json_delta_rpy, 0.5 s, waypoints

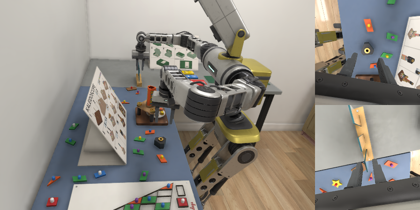R 385 -554 122, 0 0 -100, -100 0 0, 24. L 321 116 152, 0 0 -100, 98 -22 0, 49. Base. Camera 489 899 675, -15 -86 -49, -99 12 9

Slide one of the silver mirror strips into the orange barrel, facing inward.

{"right": {"position": {"x": -0.1, "y": 0.0, "z": 5.0}, "rotation": {"roll": 0.0, "pitch": -0.1, "yaw": 0.0}, "grip": 0.00}}
